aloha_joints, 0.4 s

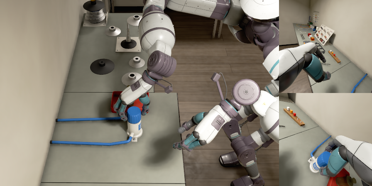R joints 143 12 -99 97 -111 80 -94, 755 176 116, 0 -2 -100, 100 4 0, 59, tips 21 18 153, 30 96 155, 6 97 154. L joints 93 91 -35 135 58 -80 120, 645 426 248, 61 -34 -72, -49 -87 0, 27, tips 21 -26 153, 22 -91 155, 9 -54 93. Torso joints 292. Camera 898 1057 1114, -13 -70 -70, -98 20 -1
[1.630, 1.583, -0.616, 2.353, 1.006, -1.388, 2.101, 0.22, 0.021, -0.026, 0.153, 0.022, -0.091, 0.155, 0.009, -0.054, 0.093, 2.487, 0.211, -1.720, 1.698, -1.940, 1.396, -1.636, 0.49, 0.021, 0.018, 0.153, 0.030, 0.096, 0.155, 0.006, 0.097, 0.154, 0.292]

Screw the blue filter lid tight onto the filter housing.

[1.631, 1.584, -0.616, 2.353, 1.006, -1.390, 2.101, 0.22, 0.021, -0.025, 0.153, 0.021, -0.091, 0.155, 0.009, -0.054, 0.093, 2.450, 0.295, -1.682, 1.729, -1.922, 1.193, -1.969, 0.46, 0.021, 0.017, 0.153, 0.030, 0.094, 0.155, 0.006, 0.088, 0.154, 0.292]
